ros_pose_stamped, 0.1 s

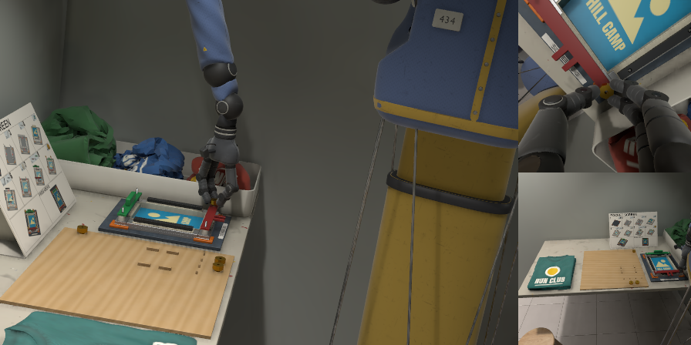R 25 -604 74, 0 0 -100, -37 -93 0, 14, tips 0 -19 176, 15 18 178, -15 16 178. Camera 2032 233 803, -90 -33 -28, -38 91 15
pose: {position: {x: 0.0248, y: -0.6044, z: 0.0741}, orientation: {x: 0.982, y: -0.187, z: -0.001, w: 0.000}}
gripper: {position: 0.0137}
thumb: {thumb_x: 0.0000, thumb_y: -0.0191, thumb_z: 0.1764}
index: {index_x: 0.0152, index_y: 0.0177, index_z: 0.1781}
middle: {middle_x: -0.0152, middle_y: 0.0164, middle_z: 0.1780}

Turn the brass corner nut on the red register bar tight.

pose: {position: {x: 0.0252, y: -0.6054, z: 0.0749}, orientation: {x: 0.938, y: -0.347, z: -0.002, w: 0.000}}
gripper: {position: 0.0002}
thumb: {thumb_x: 0.0000, thumb_y: -0.0075, thumb_z: 0.1717}
index: {index_x: 0.0152, index_y: 0.0079, index_z: 0.1752}
middle: {middle_x: -0.0152, middle_y: 0.0077, middle_z: 0.1752}
